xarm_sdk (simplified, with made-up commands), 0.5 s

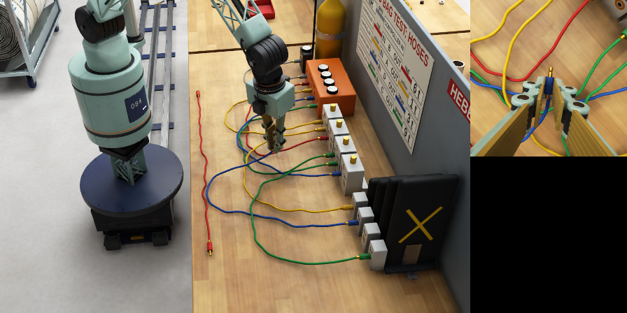R 853 -158 887, 1 14 -99, 97 -25 -3, 13. Base. Camera 1419 -1261 1895, -41 64 -65, 86 51 -4
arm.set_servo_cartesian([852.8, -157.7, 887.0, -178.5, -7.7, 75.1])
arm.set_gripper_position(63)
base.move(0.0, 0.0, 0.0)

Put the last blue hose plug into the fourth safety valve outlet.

arm.set_servo_cartesian([970.5, -206.9, 882.5, -180.0, -7.7, 55.7])
arm.set_gripper_position(0)
